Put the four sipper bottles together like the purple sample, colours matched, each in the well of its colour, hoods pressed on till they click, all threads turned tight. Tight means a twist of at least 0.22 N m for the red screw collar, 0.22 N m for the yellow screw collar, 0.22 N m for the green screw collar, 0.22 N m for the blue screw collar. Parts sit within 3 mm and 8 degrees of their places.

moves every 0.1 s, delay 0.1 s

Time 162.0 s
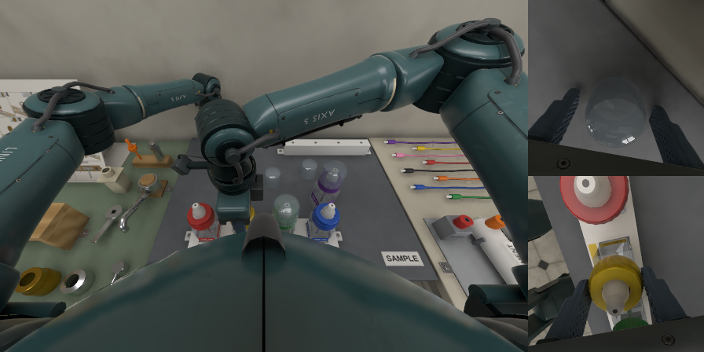C552 R490591298500600500498500600053e562527317 L462619380500600500586500550075e428545315 E500552

R500500500500544500500
R500500500500553500500
R500500499499554500500
R500500499499554500500
R500500500499554500500
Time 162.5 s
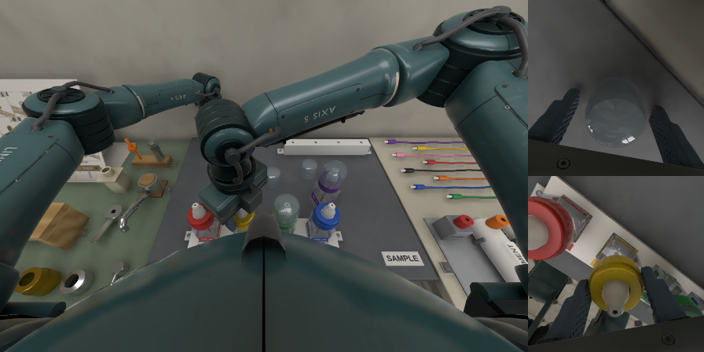C552 R490591298500600500572500570053e562524317 L462619380500600500586500550075e428545315 E500552

R500500500500554500500e499493499
R500500500500555500500
R500500499500554500500
R500501499500554500500
R500501499499554500500e498492498
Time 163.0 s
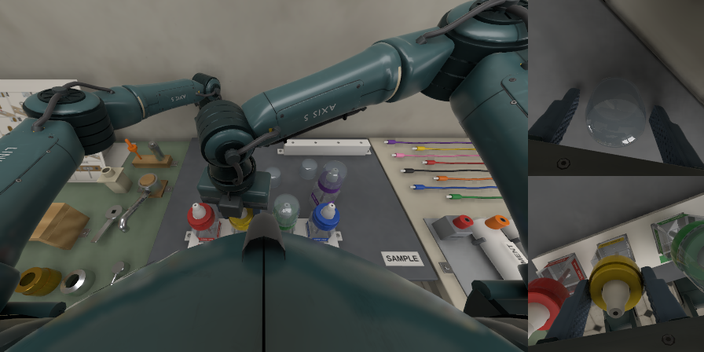C552 R490592299500600501598501478053e562522317 L462619380500600500586500550075e428545315 E500552

R500501499499555500500
R501501499499555499500
R501501499499554499500
R501501499499554500500
R500501499499554500500
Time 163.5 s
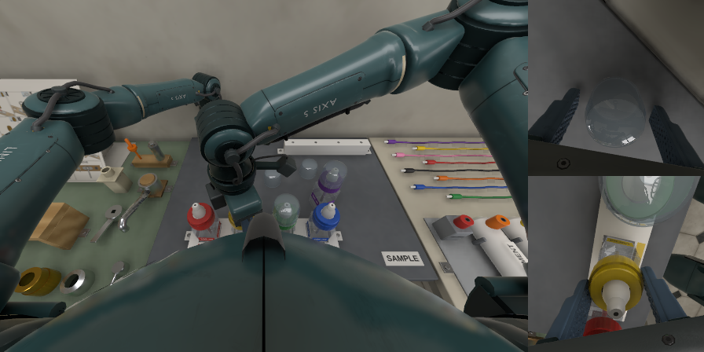C552 R490592299500600501533501406053e561517316 L462619379500600500586500550075e428545315 E500552

R500501498499554500500e497491498
R500501498499554500500
R500501499498554500500
R500501499498554500500
R499500499499554500500
